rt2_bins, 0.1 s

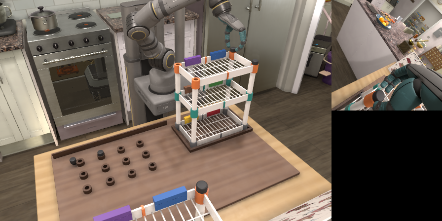R 431 113 302, 0 0 -100, 96 29 0, 27, tips 13 19 104, 20 59 105, 6 59 105. Base. Camera 1145 -474 663, -75 33 -57, 43 90 -3

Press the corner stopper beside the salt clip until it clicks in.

0 128 128 130 128 128 128 169 128 128 128 128 128 128 128 128 128 128 128 128
